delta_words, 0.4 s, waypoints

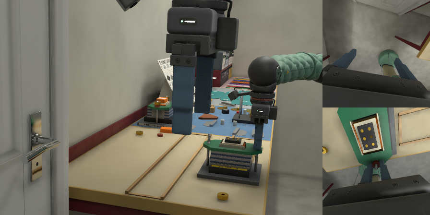R 292 323 1151, 0 100 0, 28 0 96, 21. L 43 101 489, 0 100 0, 28 0 96, 110. Base. Camera 422, 1 19 98, 100 -4 0

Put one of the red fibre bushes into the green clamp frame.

R right 0 open 13 L right 0 B500500500
